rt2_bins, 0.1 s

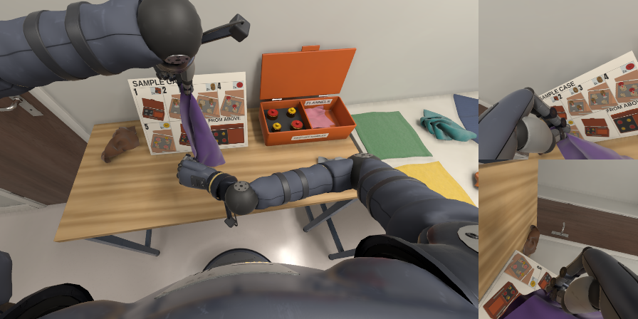R 423 88 1045, 89 9 -45, -4 99 13, 0, tips 14 42 124, 24 46 124, 7 49 126, -10 43 56, -22 41 51. L 508 63 1239, 13 6 -99, -95 -28 -14, 0, tips 15 -44 124, 24 -46 124, 7 -51 128, -10 -42 56, -22 -41 51. Base. Head -8 58. Camera 118 -10 1526, 52 -7 -85, -14 -99 0

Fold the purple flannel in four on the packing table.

0 121 129 130 126 141 128 255 128 128 128 128 128 128 128 128 128 128 128 128 128 128 128 131 130 125 128 133 132 254 128 128 128 128 128 128 128 128 128 128 128 128 128 128 128 128 128 128 128 128
